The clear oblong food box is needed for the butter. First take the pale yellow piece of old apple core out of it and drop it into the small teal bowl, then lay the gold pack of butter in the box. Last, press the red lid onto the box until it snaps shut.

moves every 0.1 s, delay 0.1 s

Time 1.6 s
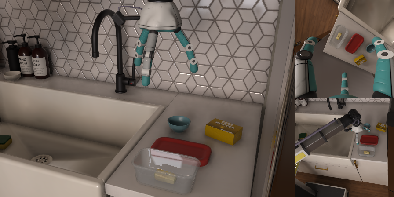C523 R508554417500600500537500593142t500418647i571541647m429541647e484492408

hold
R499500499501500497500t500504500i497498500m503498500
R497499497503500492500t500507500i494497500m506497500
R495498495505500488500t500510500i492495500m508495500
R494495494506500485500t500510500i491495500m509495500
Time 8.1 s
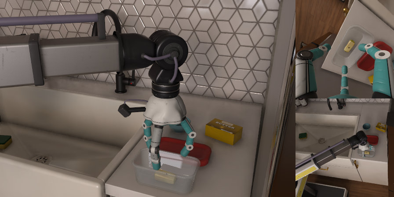C523 R511601401500600500537500593080t500452647i541524647m459524647e487538395

R500529500e500522500
R500529500e500522500
R500528500e500522500
R500528499e500522500
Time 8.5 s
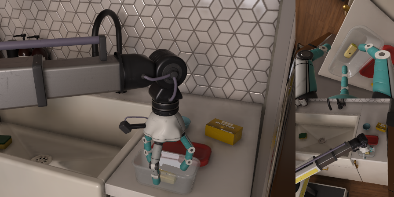C523 R511611401500600500537500593080t500452647i541524647m459524647e487549395

R500525499e500522500
R500517500e501517500
hold
hold
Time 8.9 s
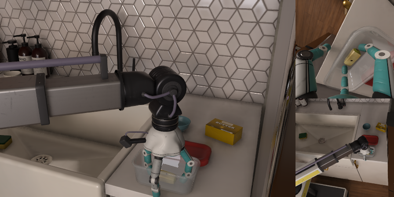C523 R511620401500600500537500593080t500452647i541524647m459524647e487558395

hold
R500500500
hold
Rt500503500i498499500m503499500
Rt500506500i494497500m506497500
Rt500509500i492495500m508495500
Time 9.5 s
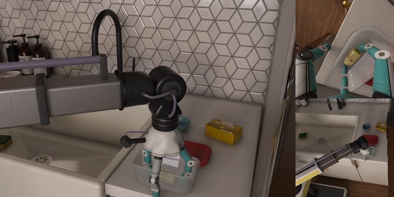C523 R511619401500600500537500593077t500453647i541523647m460523647e487558395

Rt500505500i496497500m504497500
Rt500505500i495497500m504497500
Rt500503499i496498499m504498499
Ri496498499
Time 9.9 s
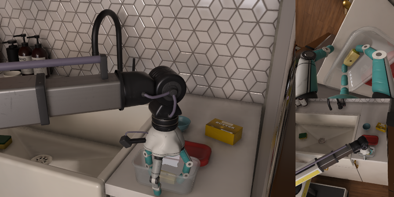C523 R511619401500600500537500593063t500461647i535519647m465519647e487558395

hold
Rm504499499
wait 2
R500500501
hold
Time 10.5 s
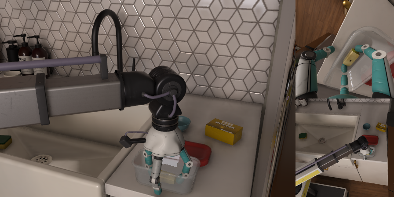C523 R511619401500600500537500593061t500463646i535518647m466518646e487558395

hold
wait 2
R500499500
R500493500e501493500
R500485500e501485500
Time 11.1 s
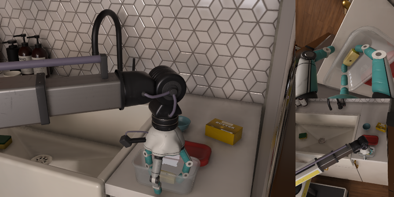C523 R511619402500600500537500593061t500463646i535518647m466518646e487558395

R500477500e501480500
R500473500e501478500
R500471500e501478500
R500472500e501478500
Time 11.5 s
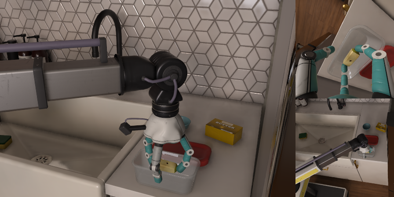C523 R511610402500600500537500593061t500463646i535518647m466518646e487550395

R500477500e501478500
R500485500e501485500
hold
hold
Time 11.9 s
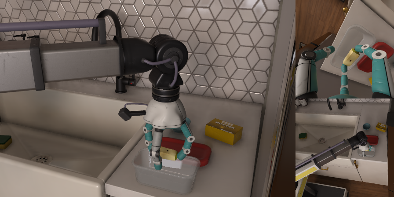C523 R511602402500600500537500593061t500463646i535518647m466518646e487541395

hold
hold
R501500506498496497500
R502500512495492493500
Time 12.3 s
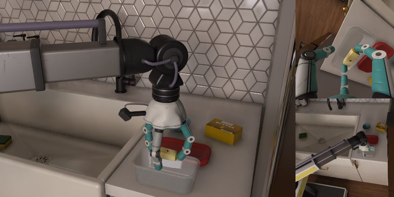C523 R511603402501600500537500593061t500463646i535518647m466518646e487541395

R502499518493489491500
R503497520493487490500
R504495521492486490500
R504494521492487490500
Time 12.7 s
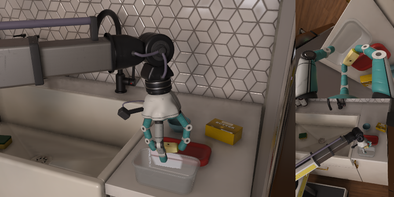C523 R513602409515598491520506598061t500463646i535518647m466518646e481541405

R504493521492487490500
R503492521491487490500
R503491521490486490500
R504490522490486491500
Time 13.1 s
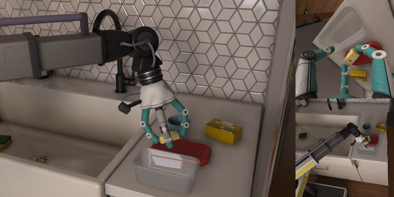C523 R515598419532593482502518598061t500463646i535518647m466518646e474541417

R504490522491487492500
R504489523490487492500
R504488523490486492500
R505488523489486493500
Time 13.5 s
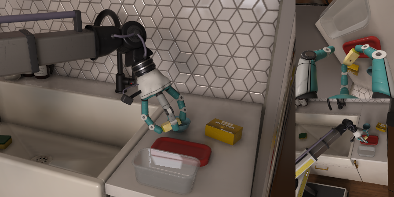C523 R518593429547585477485534593061t500463646i535518647m466518646e468541429

R505488524489486494500
R505489526489486495500
R505489526489486495500
R506490526488486496500
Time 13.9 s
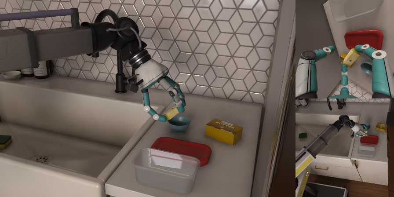C523 R521588439559577474469551581061t500463646i535518647m466518646e464541439

R506491527488486498500
R506493528489486499500
R506495528489485500500
R507497528488485501500
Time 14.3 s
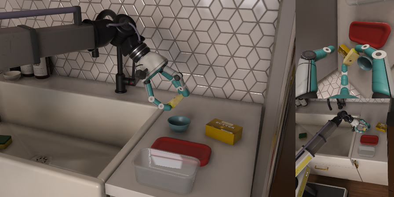C523 R524584452566571475455564562061t500463646i535518647m466518646e463541450

R507498529489485503500
R506499529489485504500
R506500528489486504500
R507500528489486503500
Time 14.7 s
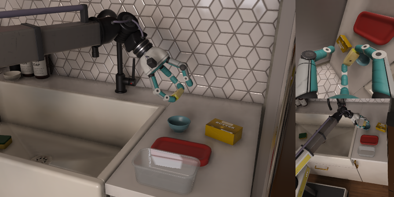C523 R527584464568570478440571538061t500463646i535518647m466518646e465541460

R506500523491488502500
R503500516494492502500
R501500508497496501500
hold
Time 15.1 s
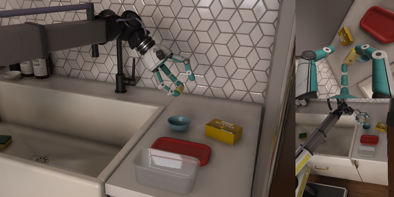C523 R529584473569570480433572520061t500463646i535518647m466518646e468541468

hold
hold
hold
R500501500
R500505500e500505500
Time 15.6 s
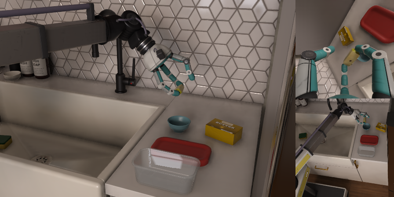C523 R529584473569570480433572519061t500463646i535518647m466518646e468541469

R500511500e500512500
R500519500e501517500
R500525500e502521499
R500528500e503522499
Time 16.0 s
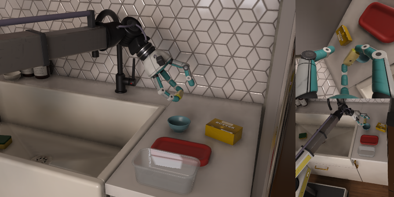C523 R529590473569570480433571520061t500463646i535518647m466518646e468546469

R500526499e502522499
R500525499e501522499
R500525500e501522500
R500524500e501522500
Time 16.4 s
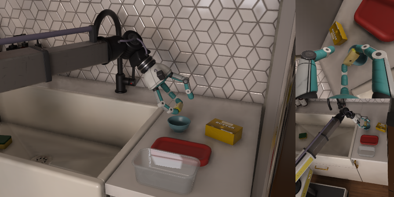C523 R529601473568571480432571520061t500463646i535518647m466518646e468556469

R500520500e498522500
R500512500e498515501
hold
hold
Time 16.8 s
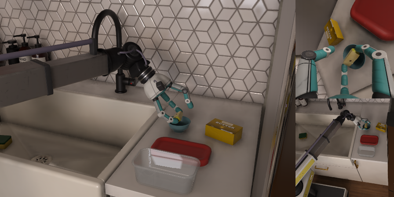C523 R529608473569570480433572520061t500463646i535518647m466518646e468565469

hold
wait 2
Rt500497501i499501500m501501500
Rt500493501i503504500m496504500
Rt500490500i506505500m493505500
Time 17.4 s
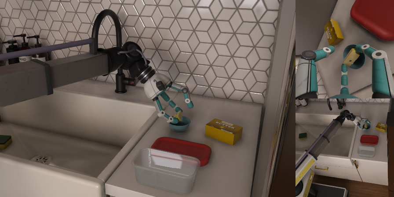C523 R529607473569570480433572520061t500462646i535519647m466519646e468564469

Ri507505500m493505500
Rt500496500i505503500m495503500
Ri502501500m498501500
hold
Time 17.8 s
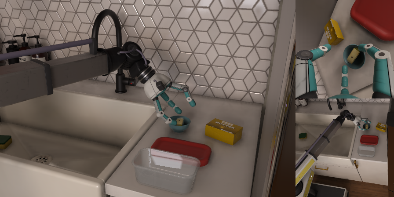C523 R529607473569570480433572520079t500453646i541524647m459524646e468564469

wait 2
R500498500
R500491500e500492500
R500482500e500483500
R500476499e499478500
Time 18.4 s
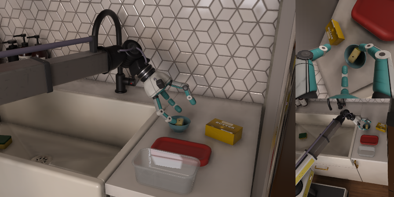C523 R529605473569570480433572519080t500452647i542524647m459524646e468563469

R500473499e498477500
R500473500e497478500
R500476500e499478500
R500482500e501481500
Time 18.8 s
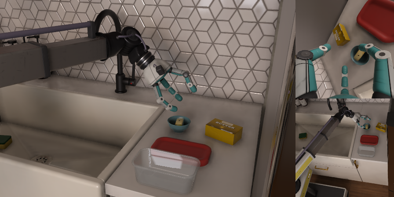C523 R529594473570569480434573519080t500452647i542524647m459524646e468553469

hold
hold
R500501500
hold
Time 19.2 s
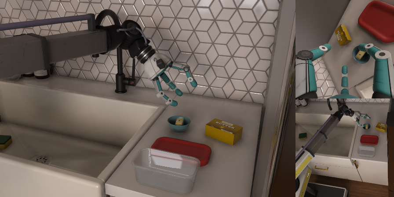C523 R529591473569570480433572519080t500452647i542524647m459524646e468548469

hold
R507501496503504500500t500497500i503502500m497502500
R514502491507509500500t500493500i506503500m494503500
R519507489510511502500t500490500i509505500m491505500
R520510488511512505500t500489500i510506500m490506500
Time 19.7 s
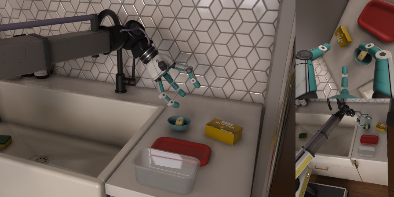C523 R532591471568570479435571527086t500449647i544525647m456525646e471548468

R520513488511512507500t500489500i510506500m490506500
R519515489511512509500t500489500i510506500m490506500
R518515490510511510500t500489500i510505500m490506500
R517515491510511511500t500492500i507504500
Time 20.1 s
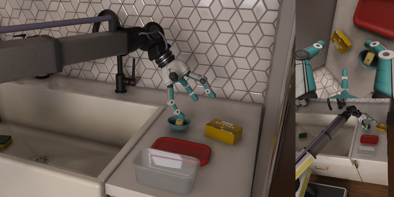C523 R540597466557580480436558550114t500435647i556533647m444532647e485548463

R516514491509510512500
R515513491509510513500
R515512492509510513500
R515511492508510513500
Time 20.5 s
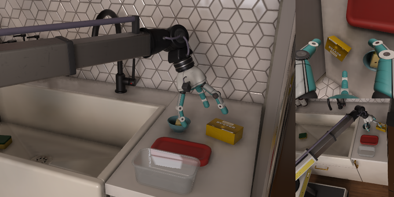C523 R548604462536592486437536569130t500427647i563536647m437536647e506548457

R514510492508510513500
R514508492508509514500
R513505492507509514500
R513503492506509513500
